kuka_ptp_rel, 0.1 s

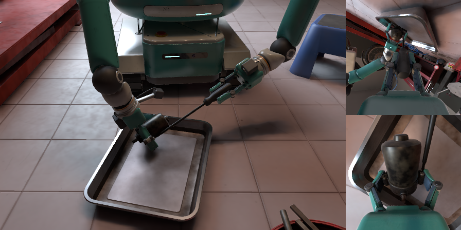R joints 14 94 48 0 46 57, 549 -143 30, -13 37 -92, 94 34 0, 85. L joints 23 79 92 83 47 -152, 513 67 147, 31 -85 -42, 79 47 -38, 22. Torso joints 18. Camera 1184 -122 566, -81 7 -58, 9 100 0

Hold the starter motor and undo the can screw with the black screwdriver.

R: GRIP(75.5)
L: PTP_REL {A1 -0.10, A2 0.10, A3 -0.04, A4 0.15, A5 -0.02, A6 -0.08}
L: GRIP(0.4)
